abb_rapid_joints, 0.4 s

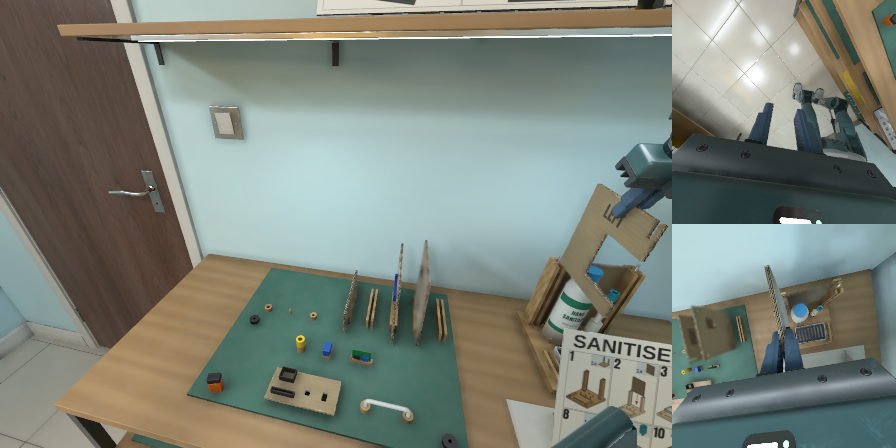R joints 108 104 -76 92 -103 98 18, 313 -665 395, 34 -24 -91, -57 -82 0, 5. L joints 143 82 -116 125 111 -108 44, 308 350 376, 0 0 -100, 0 -100 0, 31. Torso joints 448. Base. Head -24 30. Camera 112 -37 621, 79 -35 -50, -41 -91 0
T_ROB_R: MoveAbsJ [107.8,103.8,-76.3,91.7,-102.6,97.8,18.4], vmax, fine, tool0;
T_ROB_R: g_MoveTo 4.9;
T_ROB_L: MoveAbsJ [143.5,82.3,-116.2,124.9,111.1,-108.1,44.3], vmax, fine, tool0;
T_ROB_L: g_MoveTo 30.6;
Set_torso [447.7];
Set_base [0.0,0.0,0.0];
Set_head [-24.0,30.0];

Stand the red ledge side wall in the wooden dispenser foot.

T_ROB_R: MoveAbsJ [107.0,104.9,-77.6,92.5,-102.2,95.6,18.7], vmax, fine, tool0;
T_ROB_R: g_MoveTo 5.3;
Set_base [-0.1,-0.1,0.0];
Set_head [-23.9,30.2];
